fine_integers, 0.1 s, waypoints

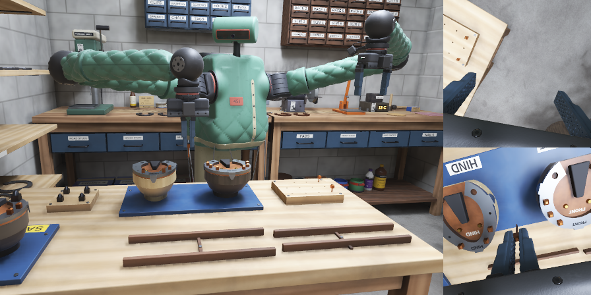R 674 -470 1002, 5 0 -100, 28 96 2, 8. L 734 147 1141, 0 0 -100, 0 100 0, 110. Base. Camera 1479 -758 1198, -87 42 -24, 43 90 2
67377,-47016,100178,4319,30664,137,751,73406,14683,114105,1,-31402,-39,11000,0,0,0

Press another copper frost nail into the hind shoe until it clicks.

65222,-56461,100117,4376,31169,22,0,73411,14684,114110,2,-31408,-25,11000,7,2,8
